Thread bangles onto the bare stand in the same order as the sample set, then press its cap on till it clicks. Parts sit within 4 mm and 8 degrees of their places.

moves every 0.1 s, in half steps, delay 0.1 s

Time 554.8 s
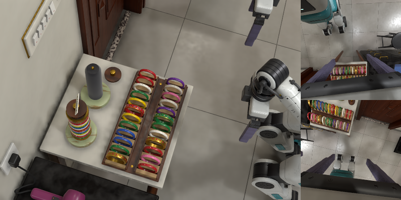C563 R598786463500600500519500598128e657755494 L589798386500600500481500402128e641758339

hold
B504500498
B515500493
B530500486
B544499480
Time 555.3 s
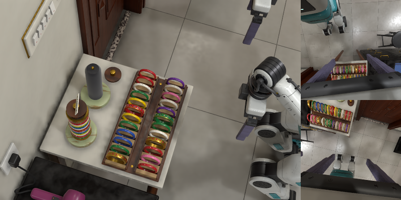C563 R593786466499600500521500598128e652755496 L583797389500600500479500402128e633758342

B553499476
B557499474
L499500502 B558499474
B555498476
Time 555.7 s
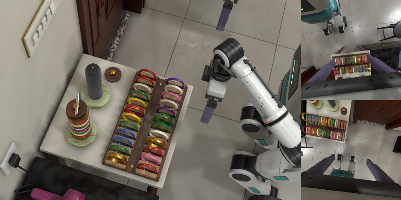C563 R572786480500600500529500596128e634755505 L556798404500600500472500404128e603758353

B547499479
B535499483
L504498495 B520500490
hold
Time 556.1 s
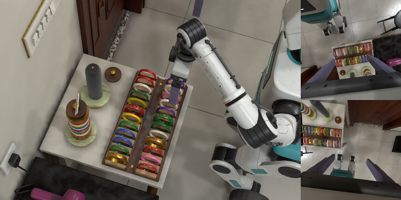C563 R559787491500600500533500594128e622755512 L539798416501600500467500406128e584758362

L505498498
hold
hold
hold
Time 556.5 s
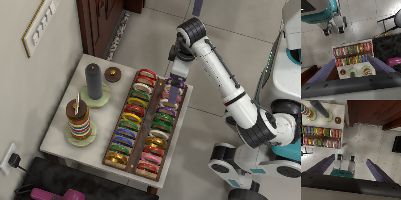C563 R560786490500600500533500594128e622755512 L540798415500600500467500406128e584758361

hold
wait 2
L499498497
L497496490501498503500
L492492482504496506500
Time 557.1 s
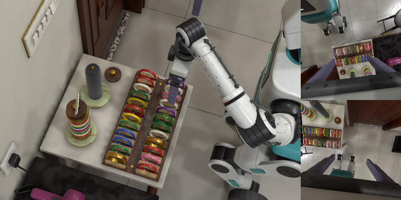C563 R560786490500600500533500594128e622755512 L539797414499600500467500406128e584758361

L489488473506494506500e516500478
L487482466506492506500e522498474
L485480459507492509500e524500468
L482480449511490510500e529506460
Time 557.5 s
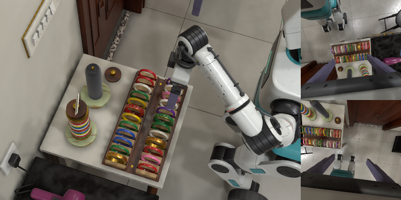C563 R560786490500600500533500594128e622754512 L536794407494600505472503404128e588758355

L481478440512490513500e533510455
L482476432514488514500e535514449
L482478426516488514500e539518446
L482484421516488514500e539524444
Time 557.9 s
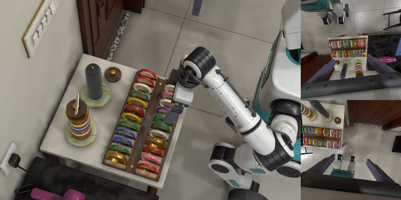C563 R560786490500600500533500594128e622755512 L532789392483597516480512403128e596762344

L483488417518488515500e540530442
L484492415520488516500e541538440
L484498415520488516500e536548441
L483508417520490516500e533556444
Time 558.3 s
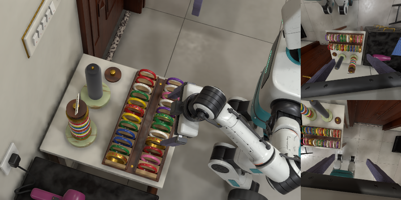C563 R560786490500600500533500594128e622755512 L529787374470591528486525404128e605770331

L481516423522494514500e530562447
L479522433524496515500e522568451
L478530443522498514500e514574456
L478540456521504514500e505576463
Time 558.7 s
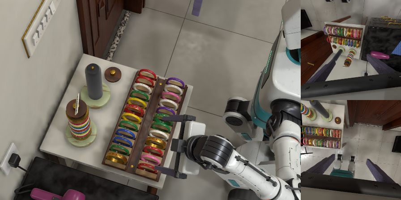C563 R560786490500600500533500594128e622755512 L524792359459580543485541410128e609785319

L483550464517514511500e498574471
L492560474512524507500e490570480
L497566486508530507500e484564486
L496568501505536508500
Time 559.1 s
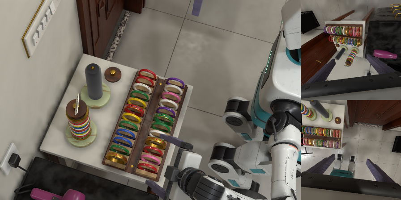C563 R560786490500600500533500594128e622755512 L522804353462572558468549419128e607802314

L494564517505540508500
L493558531505542510500e463552504
L493552544503542514500e457544508
L490542556501544515500e450538516
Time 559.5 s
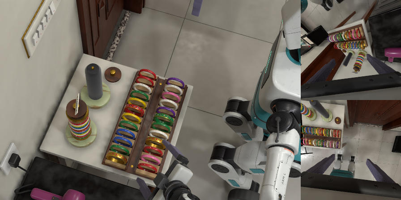C563 R560786490500600500533500594128e622755512 L520817360476566571440548436128e600813315

Re501498503 L492536563501546515500e445530523
L493526566500546517500e444522525
Re499500502 L495516566499546521500e447510528
Re499502502 L495512566497546520500e451500529
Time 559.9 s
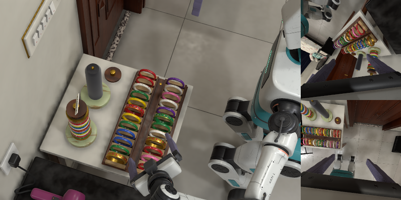C563 R560786490500600500533500594128e622754512 L519823374494564577416538462128e588818321

Re499504502 L498504563494544521500e453492530
L500500559494540521500e457488531
Re499500496 L501498556495538519500e462484529
L503494550493536519500e468480529
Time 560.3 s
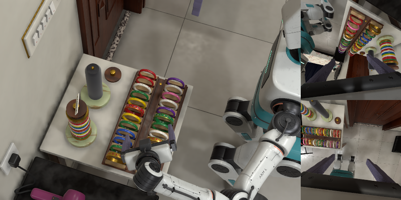C563 R560786490500600500533500594128e622754512 L518824387508567574403523490128e578815327

L503490544493534519500e471474528
L504488537491530518500e473474527
L504490531492526516500e479474522
L505492527493524514500e484476520
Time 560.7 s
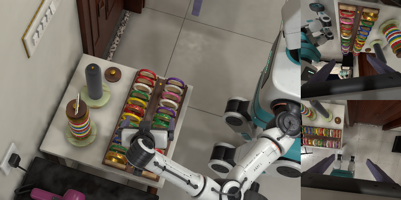C563 R560786490500600500533500594128e622755512 L519822396515573566401509512128e572810333

L505490521493522512500e487478519
L505490517494518511500e490478516
L502492513495514509500e493480512
L500492511495510507500e494484511
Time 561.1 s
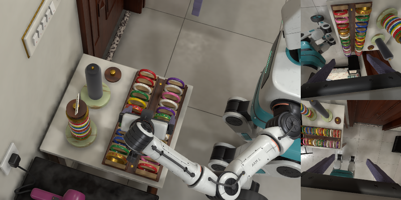C563 R560786490500600500533500594128e622755512 L520820400518578561403502526128e569805337

L502494507498508506500e498488506
hold
hold
hold
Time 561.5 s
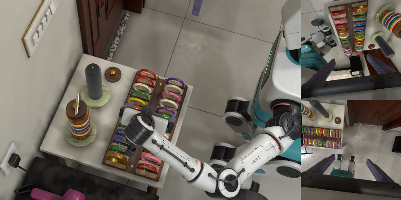C563 R560786490500600500533500594128e622755512 L520819400518579559404500530128e569803337

R502500501 L503520497500500500463
R505500504 L506544494
R508500507 L508564490
R509500510 L511574487
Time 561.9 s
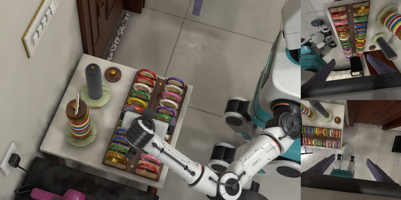C563 R561786491500600500533500594128e623754513 L521827399518579559404500530123e572807334

R513500511e510496525 L514580486
R516500514e513498530 L514584486
R517500517e516496527 L514584486
R520498516 L513578488
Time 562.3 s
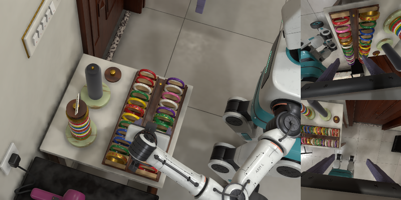C563 R564787494500600500533500594128e626754519 L524845396518579559404500530091e578813327

R520498516 L510560489
R519500518 L507542492
R517502517 L504528495497500501500
R516500514 L503520497
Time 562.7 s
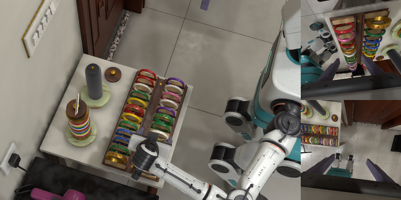C563 R568786498500600500533500594128e630753524 L526856395518579559404500530091e581816325

R514500514 L501512498
R511500510 L501506498
R508500507
R505498504 L500502500
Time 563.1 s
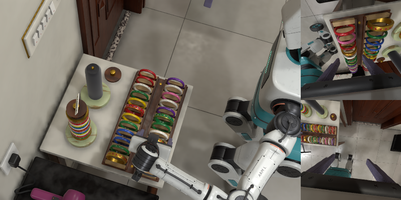C563 R570786500500600500533500594128e632752527 L526857394518579558405500530091e582816324

R503500503
hold
R500500500
hold
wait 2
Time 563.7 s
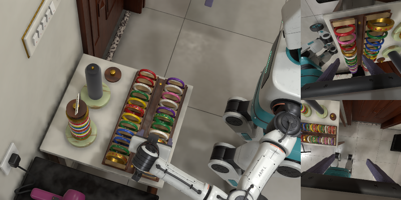C563 R571786500500600500533500594128e633752527 L526858394518579558404500530091e582816324

L503514497
L504530495501500498500
L504546495
L501552498
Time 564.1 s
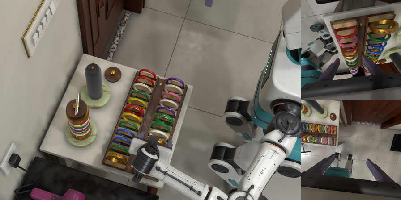C563 R571786500500600500533500594128e633752527 L527863394519579559405501530091e583817324

L500550500
L500540500
L500528500
L500516500499500502474
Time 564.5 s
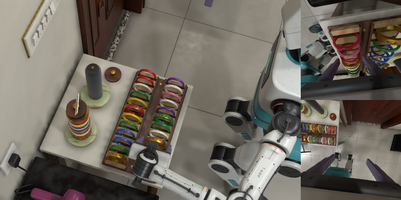C563 R571786500500600500533500594128e633752527 L527872394519579559405501530091e583819323

L500508500
hold
hold
hold
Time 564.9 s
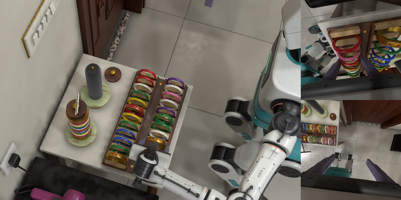C563 R571786500500600500533500594128e633752527 L527873393518579558405500530074e583819323

hold
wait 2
L500480500
L497460501
L491448507495504507500
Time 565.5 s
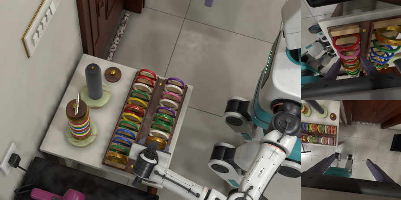C563 R571786500500600500533500594128e633752527 L527869394518579558404500530074e583818323

L480446514489510513500e479482518
L469444521482516521500e464472530
L458440527479520529500e455472537
L449438535474524535500
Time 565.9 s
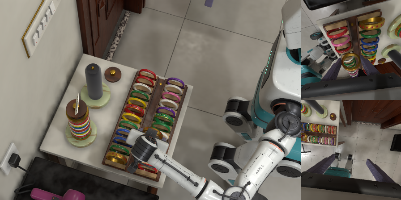C563 R571786500500600500533500594128e633753527 L520857398511588547409490541074e576814329

L445438542471526539500
L440438549468526542500
L434436553469528544500
L430438558469530544500
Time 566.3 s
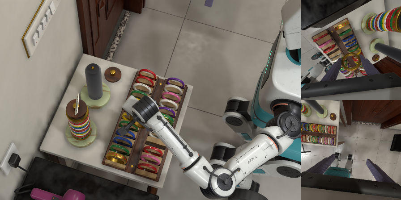C563 R571786500500600500533500594128e633753527 L507843408490596525425476562074e564805343

L430442560469530544500e465450573
L426446563467528545500
L426446565469528546500
L427454567469530546500
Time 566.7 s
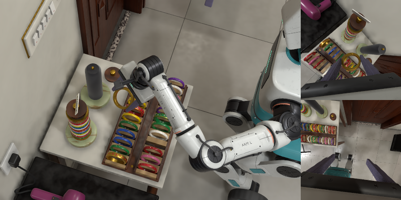C563 R571786500500600500533500594128e633752527 L492831422463592507450474583074e557795360

L429460568469530544500
L432468565470528542500
L438476561471528540500e491484554
L444488556473526535500e494490545
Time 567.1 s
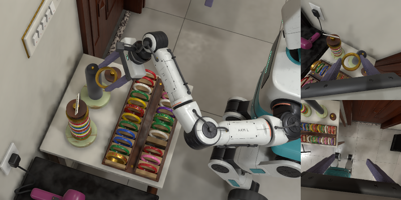C563 R571786500500600500533500594128e633752527 L477823436436577498477484596074e555791374

L452498551475522529500
L465510538481518523500
L476516525486514514500
L486514514491508507500
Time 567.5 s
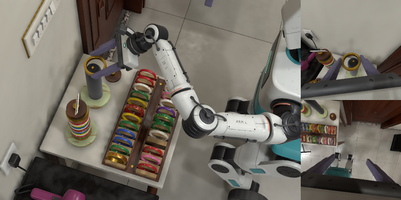C563 R571786500500600500533500594128e633752527 L469824445424565496492496600074e553792380

L492510510494506506500
L495506507
L497504503499502502500
L499502502
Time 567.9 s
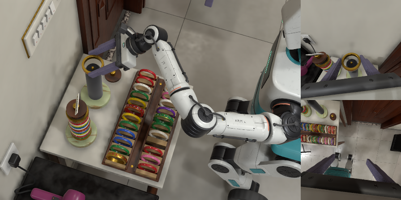C563 R571786500500600500533500594128e633752527 L468825446422562496495499600074e553793381

L500502500497500501500
hold
hold
hold
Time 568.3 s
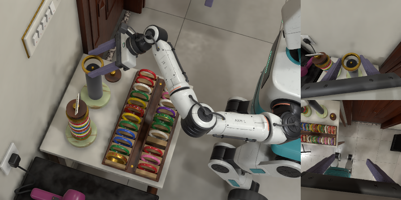C563 R571786500500600500533500594128e633752527 L468825446421562496495500600074e553793382

L499516497
L499534497
L499554497
L498568499
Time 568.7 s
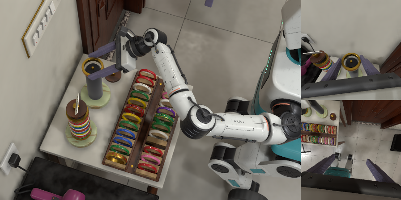C563 R571786500500600500533500594128e633752527 L467832446421562496495500600074e552796381

L498584499
L500594500e494534494
L500600500
L500598500
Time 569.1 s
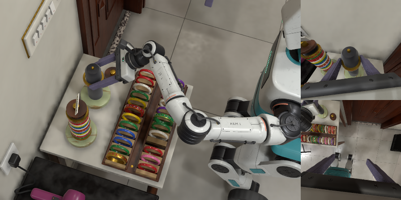C563 R571786500500600500533500594128e633753527 L467852446421561496495500600074e550804380

L502592501
L502582501
L502566501
L500552500
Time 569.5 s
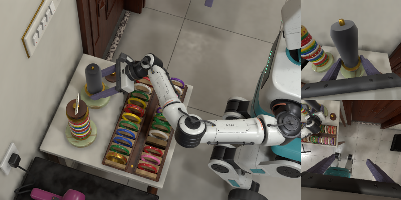C563 R571786500500600500533500594128e633753527 L467870446421561496495500600074e549812381

L500534500
L500520500500502500517
L500510500
hold
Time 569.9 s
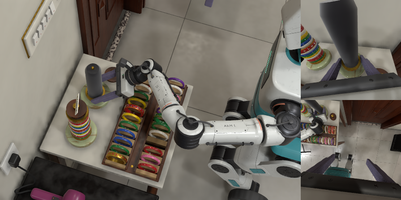C563 R571786500500600500533500594128e633753527 L467875446421561496496500600074e549815381

hold
hold
hold
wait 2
L513492500505494493496
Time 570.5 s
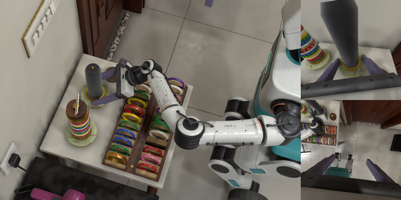C563 R571786500500600500533500594128e633753527 L467875446421561497496500600091e549815381

L526480503509488486500
L534470506514484479500
L540466506518480473500
L544462503523474466500
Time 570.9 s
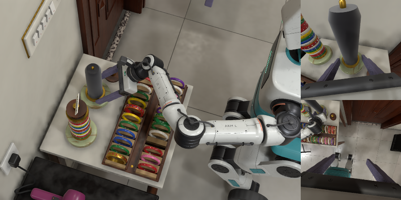C563 R571786500500600500533500594128e633753527 L473871447429571495486493599087e549811381

L546462502526472463500e503470503
L547462500529470461500
L549462494531466460500
L550466490532466458500
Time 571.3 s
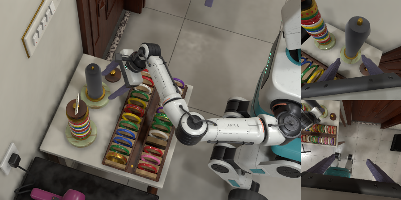C563 R571786500500600500533500594128e633753527 L484862447452588499461480590087e550807380

L553470489532466458500
L555478490532466458500
L553486487530466458500
L553496487530466458500
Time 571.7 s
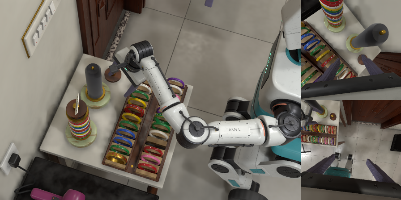C563 R571786500500600500533500594128e633753527 L495856445480597513433477570087e550807375

L553504489532466458500
L550512490532468458500
L546518491531470460500e513532445
L536520494527474465500
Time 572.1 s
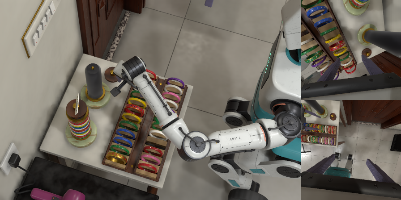C563 R571786500500600500533500594128e633753527 L506857442504594535412487546087e552814364

L527518497521478471500
L518514498514484479500
L510510497509490488500
L504504499506496494500
